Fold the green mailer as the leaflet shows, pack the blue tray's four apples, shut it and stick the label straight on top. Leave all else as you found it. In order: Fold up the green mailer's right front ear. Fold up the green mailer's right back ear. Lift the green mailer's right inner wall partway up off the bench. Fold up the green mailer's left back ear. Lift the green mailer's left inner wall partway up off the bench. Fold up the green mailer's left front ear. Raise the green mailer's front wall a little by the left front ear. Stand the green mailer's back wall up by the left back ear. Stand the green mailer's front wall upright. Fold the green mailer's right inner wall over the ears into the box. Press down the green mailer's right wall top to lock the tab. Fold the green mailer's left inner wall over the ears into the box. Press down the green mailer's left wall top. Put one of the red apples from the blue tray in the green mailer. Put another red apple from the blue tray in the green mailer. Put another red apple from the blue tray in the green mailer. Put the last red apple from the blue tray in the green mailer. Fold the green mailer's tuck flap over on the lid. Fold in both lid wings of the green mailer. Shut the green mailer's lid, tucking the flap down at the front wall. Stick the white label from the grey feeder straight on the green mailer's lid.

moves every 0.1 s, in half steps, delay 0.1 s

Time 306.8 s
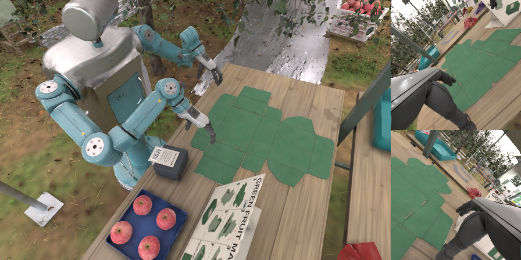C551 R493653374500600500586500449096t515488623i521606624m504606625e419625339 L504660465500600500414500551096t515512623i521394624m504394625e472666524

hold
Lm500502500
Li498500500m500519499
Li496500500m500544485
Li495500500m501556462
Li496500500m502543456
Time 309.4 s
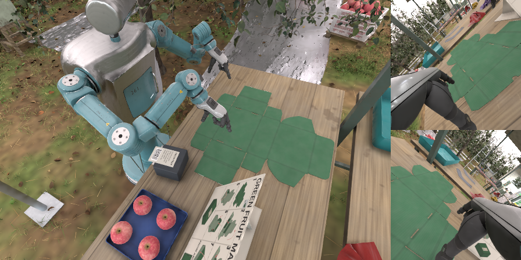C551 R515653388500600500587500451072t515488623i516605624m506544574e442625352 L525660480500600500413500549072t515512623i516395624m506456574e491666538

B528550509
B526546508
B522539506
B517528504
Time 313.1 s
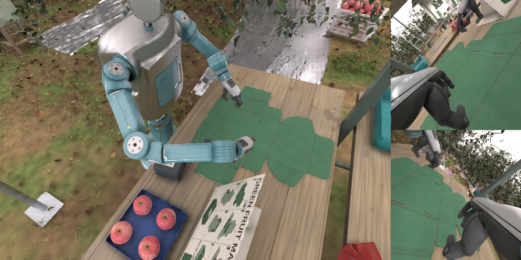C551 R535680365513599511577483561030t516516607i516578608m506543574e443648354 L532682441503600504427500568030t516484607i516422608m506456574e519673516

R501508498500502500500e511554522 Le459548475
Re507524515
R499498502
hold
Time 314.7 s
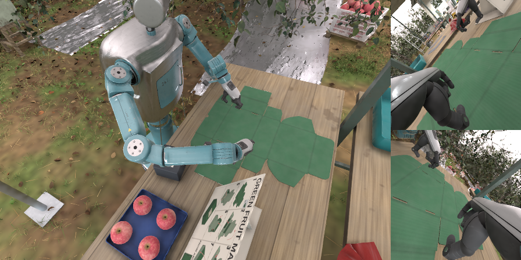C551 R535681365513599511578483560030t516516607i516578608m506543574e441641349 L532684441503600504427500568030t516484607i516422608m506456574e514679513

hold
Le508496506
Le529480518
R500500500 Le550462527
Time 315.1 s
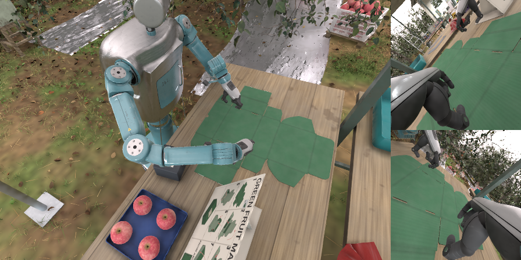C551 R535681365513599511578483560030t516516607i516578608m506543574e442641349 L532684441503600504427500568030t516484607i516422608m506456574e517677514

L500500500e557452529
Le555450526
Le541460518
hold
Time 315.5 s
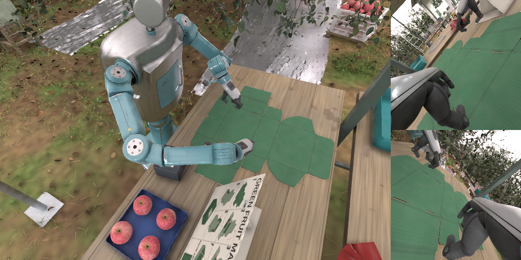C551 R535682365513599511578483560030t516516607i516578608m506543574e441641349 L532684441504600504426500568030t516484607i516422608m506456574e526669518

hold
hold
R517532490 L512528496
R534564482 L523552494498502499500
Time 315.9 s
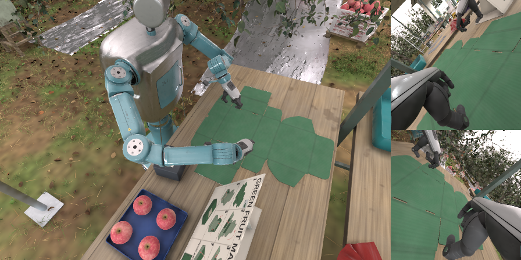C551 R537683364514598511578483560030t516516607i516578608m506543574e443642350 L533685440503600504427500568030t516484607i516422608m506456574e527667520

R537584484 L519542496
R528578490498500499500
R516556499 L500500500
R508532506
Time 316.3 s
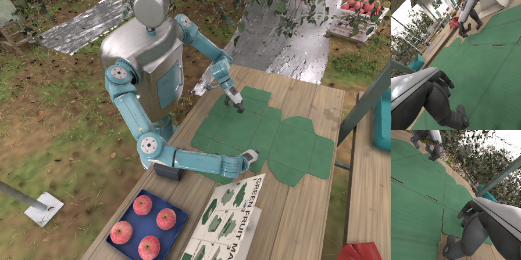C551 R543699362514598511578483561030t516516607i516578608m506543574e451648357 L536691440504600503427500569030t516484607i516422608m506456574e526669522

R513512521
R520510538
R525510549e515502510
R524510550
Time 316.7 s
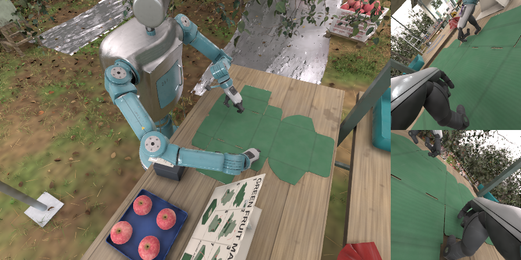C551 R546699368514599510578483561030t515516607i516578608m506543574e454648359 L535691440504600503427501568030t516484607i516422608m506456574e526669523

R524510550
R522510549
R517510538t502499501
R509506523
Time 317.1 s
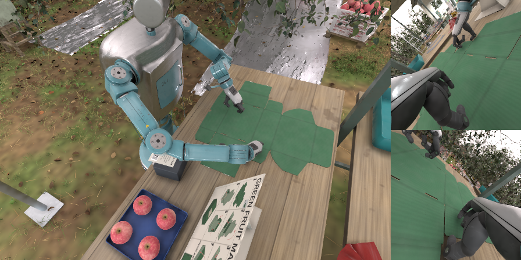C551 R551699376514599510578483561030t514516607i516578608m506543574e457648361 L535691440504600503427501568030t516484607i516422608m506456574e526669523

R502494508t503499501
R493478500t503499500
R472458502501498498500
R447452510501494498500t500500499
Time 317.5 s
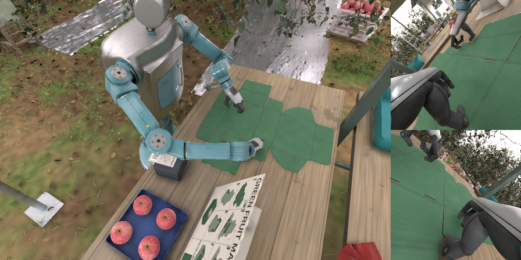C551 R549695377514599510577483561031t517515607i516578608m506543574e455647359 L536691440504600503427501568030t516484607i516422608m506456574e526669523

R424466516502490501500t499500500e431488453
R411482517502488501500
R406490521502488501500t499500500
R403490521502488501500
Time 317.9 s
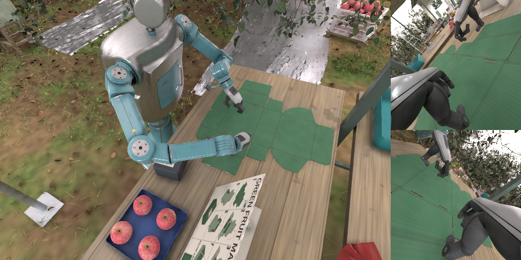C551 R534690380513599511573483566031t517515607i516578608m506543574e443646352 L536691440504600503427500569030t516484607i516422608m506456574e526669522

R404490519502486501500
R404492519502486501500
R404492519500488500500
R405490522502488501500e424474484
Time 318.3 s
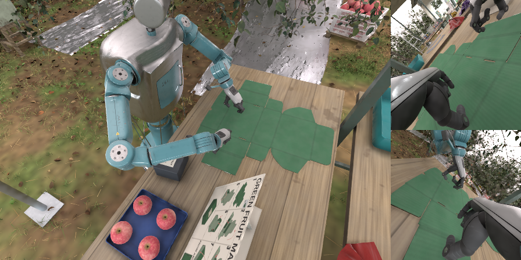C551 R514688384512598512567483572031t516515607i516578608m506543574e426644346 L536691440504600503427501569030t516484607i516422608m506456574e526669522

R406490521502488501500e426468488
R412492520501488503500
R443496512
R479498505502496501500
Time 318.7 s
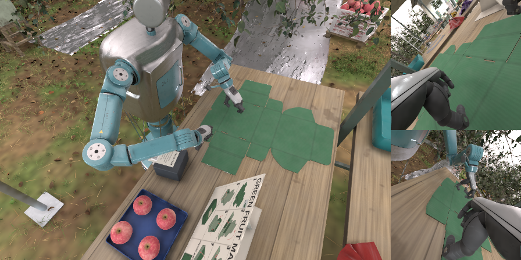C551 R494686389511599513561483577031t516515607i516578608m506543574e408638343 L535691440504600503427501569030t516484607i516422608m506456574e526669523

hold
hold
hold
hold
hold
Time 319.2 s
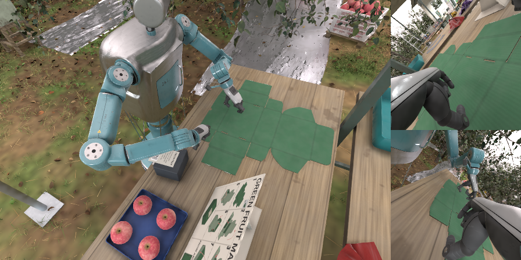C551 R494686389511598514560483578031t516515607i516578608m506543574e408638343 L536691440504600503427501568030t516484607i516422608m506456574e526669523

B496508503
B491520508
B488528510
B490525509
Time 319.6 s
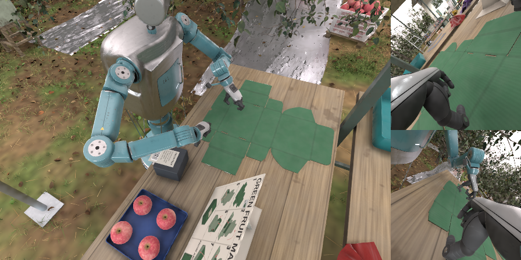C551 R496686396511598514559482579031t516515607i516578608m506543574e410638347 L536691447504600504426500567030t516484607i516422608m506456574e526669528

B495512504
hold
hold
hold
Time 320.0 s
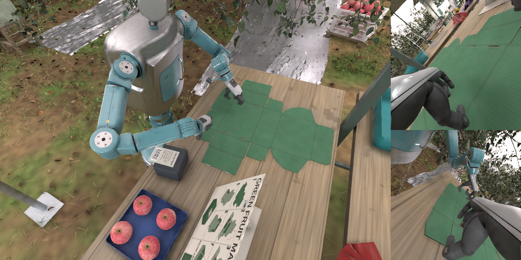C551 R497686402510598514558482579031t516515607i516578608m506543574e413638354 L537691454504600504425501567030t516484607i516422608m506456574e526669536

hold
hold
hold
R502534501 L502522501
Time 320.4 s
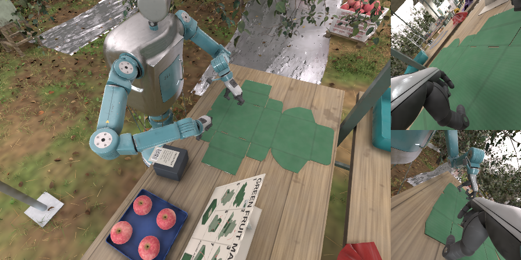C551 R497686402510598514558483579031t516515607i516578608m506543574e413638354 L537691454504600503425501567030t516484607i516422608m506456574e526669536

R502562501 L502542501502498501500
R500550500 L500546500
R500518500 L498536499
L500532500
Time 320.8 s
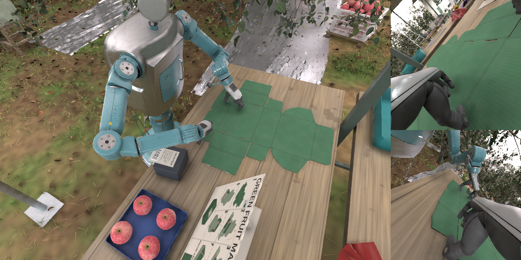C551 R498694402510598514558482579031t516515607i516578608m506543574e413641355 L537699454503600504425500566030t516484607i516422608m506456574e523672538

L500530500
L499522502
Li500499500
L502522501
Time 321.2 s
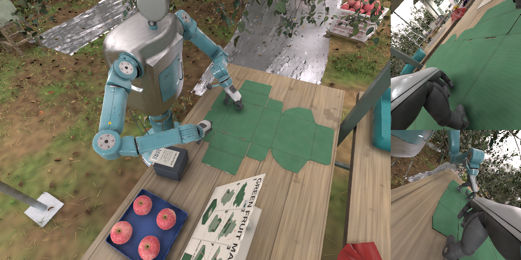C551 R497694402510598514558483579031t516515607i516578608m506543574e413641355 L537700454504600504425500566029t515484607i516422607m506456574e523672539

Lt501501501
L502522501
Lt501502501i500499501
hold
R505500496
hold
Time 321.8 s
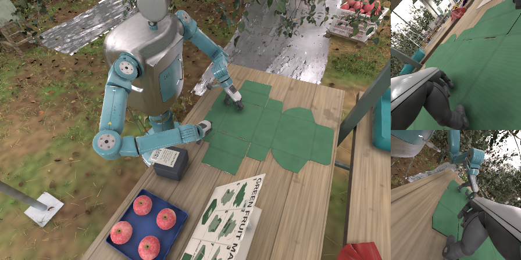C551 R497694402510598514558483579031t516515607i516578608m506543574e413641355 L537700454503600504425500566030t515484607i516422607m506456574e523672538

Lt502502501
Li500499502
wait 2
R505518503
R505532506 Li499498501
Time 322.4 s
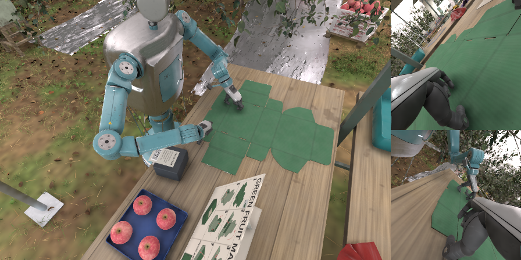C551 R498694402511598514558482579031t516515607i516578608m506543574e413641355 L538700454503600504425500566030t515485607i516423607m506456574e523672538

R505530506 Lt502502500
R505518506 Li499497501
R508508510 Lt503501500
R510506517
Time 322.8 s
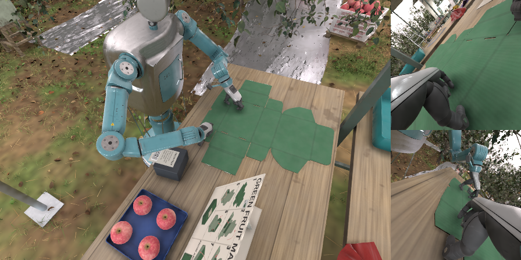C551 R499699403511598514558483579031t516515607i516578608m506543574e415644356 L537700454504600504425500566030t515484607i516422607m506456574e523672538

R512506518
R510506517t500501500
R509504516 Lt503502501i499497502
R507502515t500504499
